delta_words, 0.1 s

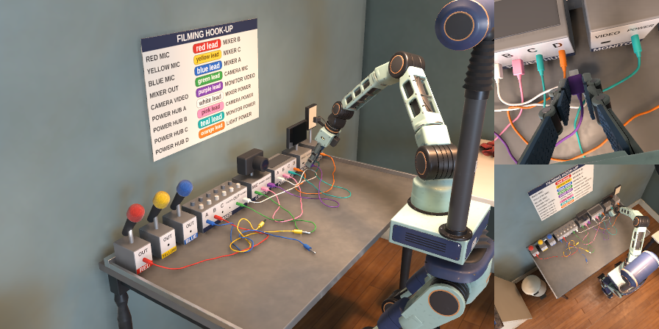R 253 815 1969, -40 88 27, 55 -1 84, 20. Base. Camera 899, -1 39 92, 100 3 0

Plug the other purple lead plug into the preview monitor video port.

R right 9 down 19 away 47 cw 3 tipleft 2 close 20 B500500500
